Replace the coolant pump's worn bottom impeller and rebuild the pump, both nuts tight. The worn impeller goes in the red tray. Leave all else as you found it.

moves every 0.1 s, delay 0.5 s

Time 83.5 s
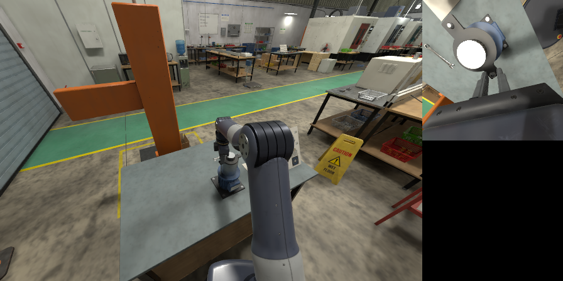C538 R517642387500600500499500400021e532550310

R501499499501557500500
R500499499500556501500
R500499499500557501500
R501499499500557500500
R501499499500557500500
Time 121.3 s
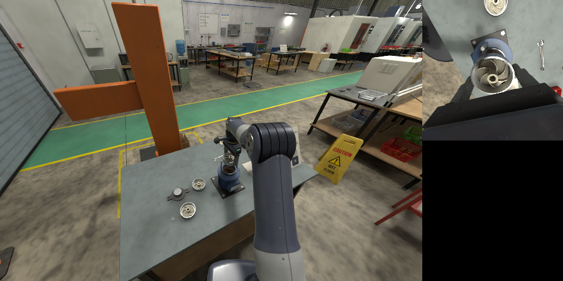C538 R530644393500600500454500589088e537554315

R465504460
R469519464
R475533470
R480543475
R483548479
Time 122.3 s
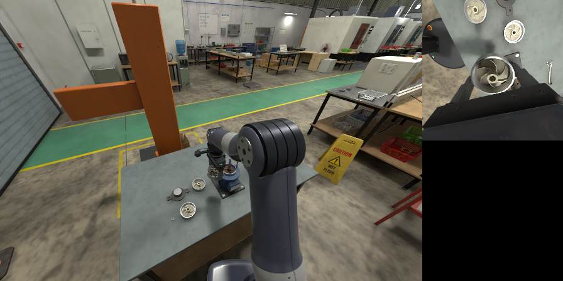C538 R507648368501600500455500589088e529543299

R491550487
R494544490
R497539494
R500528498
R501519499
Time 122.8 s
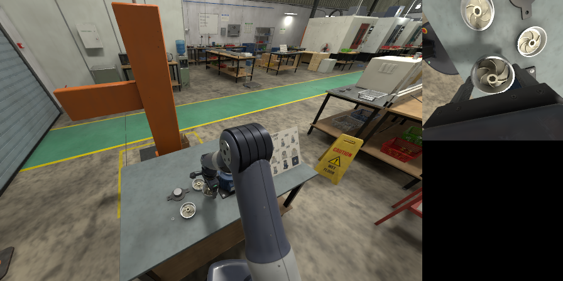C538 R501677360501600500454500589088e521552309

R501511499
R501507499
hold
hold
hold
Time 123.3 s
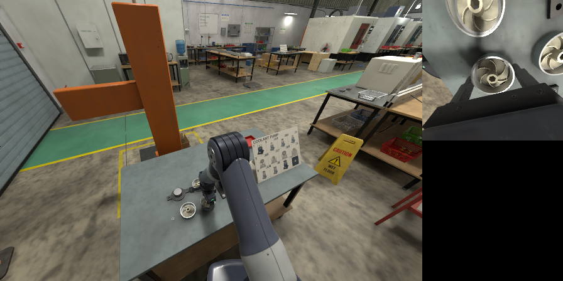C538 R498699357500600500454500589088e514565320

R500500499500500500516
hold
hold
hold
hold
hold
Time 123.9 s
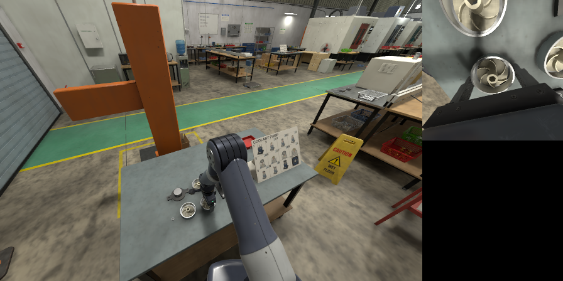C538 R498702357500600500454500589088e513568322

R501493499
R501481499
R501476499
R501477499
R501484500
R501493500
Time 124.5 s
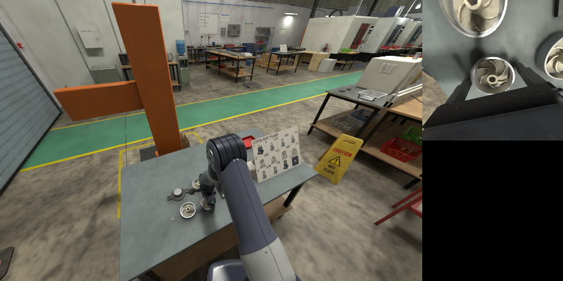C538 R498702357500600500454500589104e513568322

hold
R501499499
hold
R504493500499506502460
R510481501498516506460
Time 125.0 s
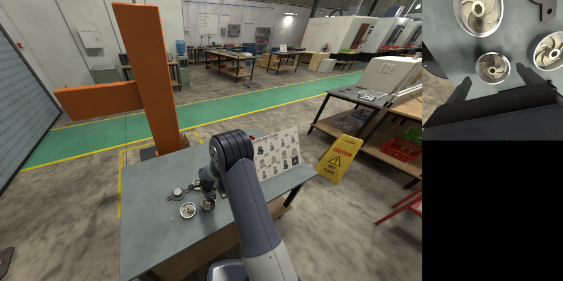C538 R498692357500600500454500589104e515561317

R516468503498526510460
R521459505498533513460
R523455507499537514460
R524453510501539515465
R524453514503538515500
R525452519505537514500
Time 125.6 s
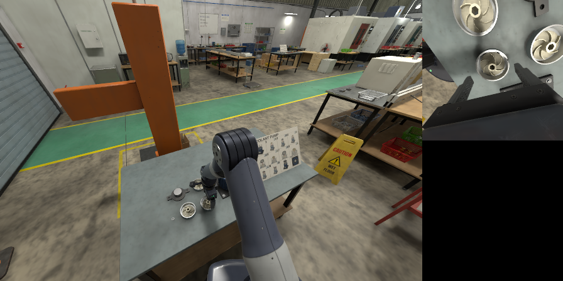C538 R500688357496600499465500594091e519559316

R526453524506535512500
R526453529508534511500
R523456534508530509500
R521460539508525506500
R519470543507520504500
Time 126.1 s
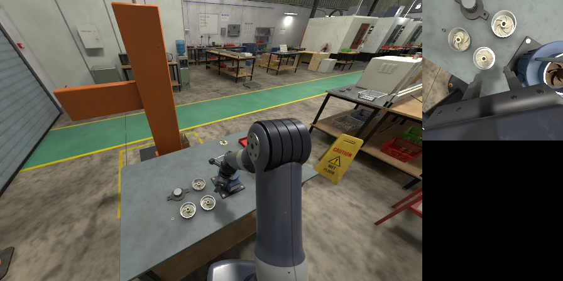C538 R512664363471595511533499594046e536544302

R516483544505516503500
R511502534503510502500
R506521517502504501500
R502532504
R501535499
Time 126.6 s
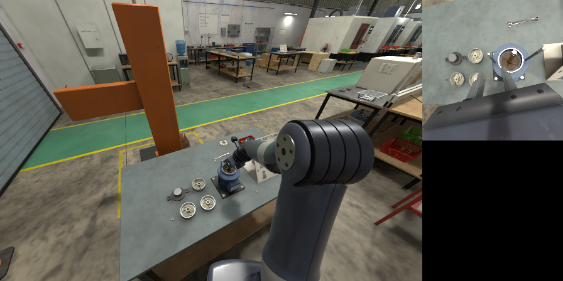C538 R525639380469585542581500559038e543537289

R500535498
R501535498
R501532498
R501526498500501499500
R500518498
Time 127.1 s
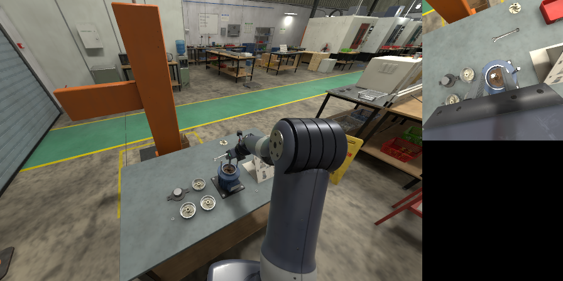C538 R530643394474582551589500545038e544542299

R500513499
R501508499
hold
hold
R500499499
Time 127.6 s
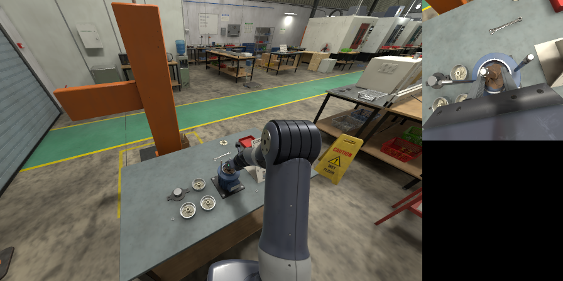C538 R530661394474582551589500545038e544549309

hold
hold
R499500500500500500462
R498500502
R498500501
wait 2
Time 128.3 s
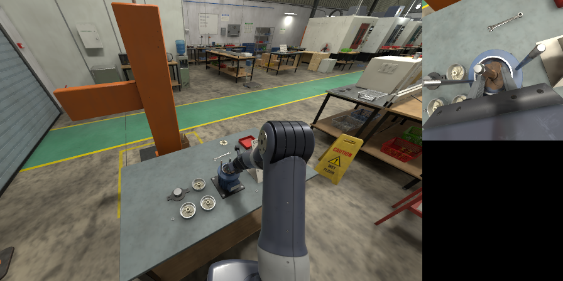C538 R530665394475582551589500545038e544551312

hold
R500495499
R500489499
R500482499
R500477500
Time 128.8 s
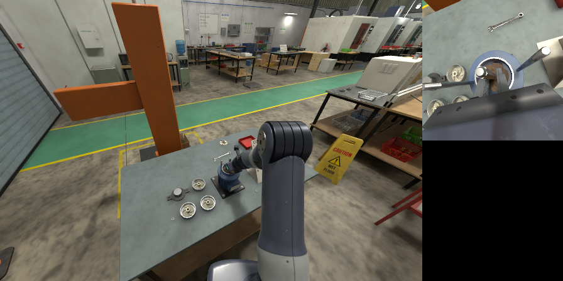C538 R529665395475582551589499545019e543551312

R500473500500499501500
R500471500
R499471500
R499470500
R499470500
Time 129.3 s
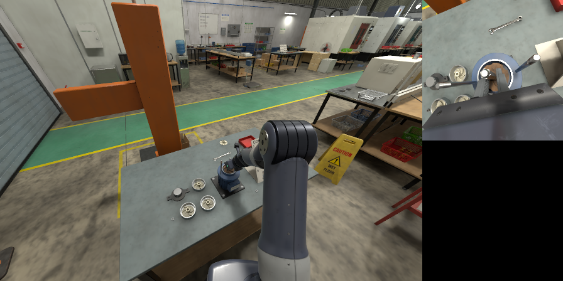C538 R529660395475582551589499545019e543549310

R499470500
R499468500501500501500
R499464500
R500462500
R501462500
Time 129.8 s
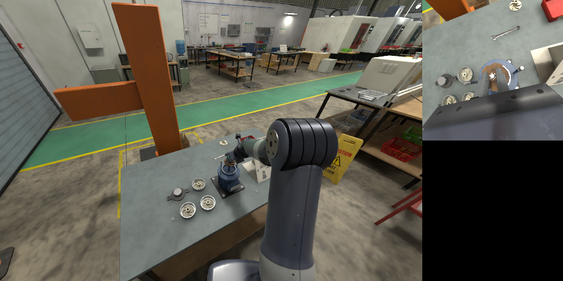C538 R529644395475582551589500545019e543543301

R500470499
R500478500
R500488500
hold
R501499499
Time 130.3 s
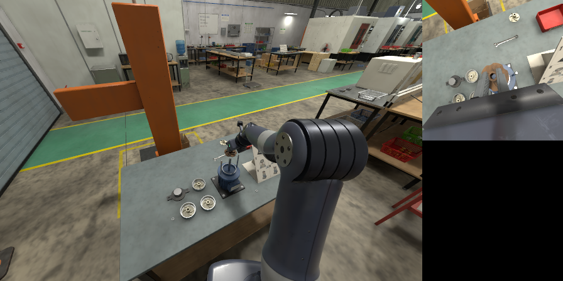C538 R529626395474582551589500545019e543538291

hold
hold
B501498500
B502494501
B504489503
B506484504
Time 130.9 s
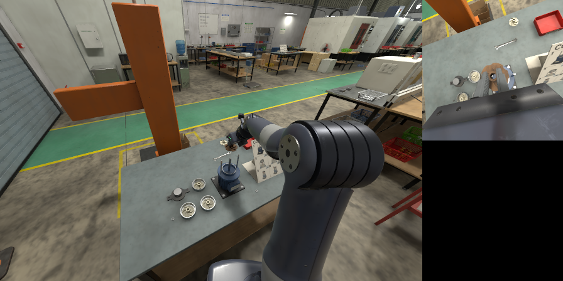C538 R529618395474582551589500545019e543536287

B508480504
B509476505
B510472506
B512467507
B514463508
